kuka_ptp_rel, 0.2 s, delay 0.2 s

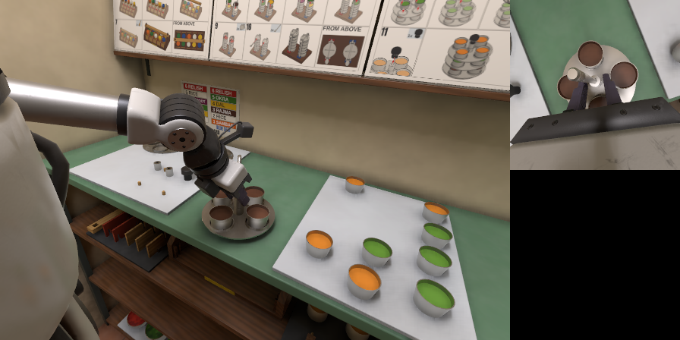R joints -95 102 94 139 106 52 -42, 643 115 63, 53 -10 -84, -18 -98 0, 29. Torso joints 628. Camera 274 -114 364, 78 40 -48, 48 -88 5

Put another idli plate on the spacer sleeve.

PTP_REL {A1 -2.37, A2 0.62, A3 -1.38, A4 -1.62, A5 -1.79, A6 0.64, A7 0.26}
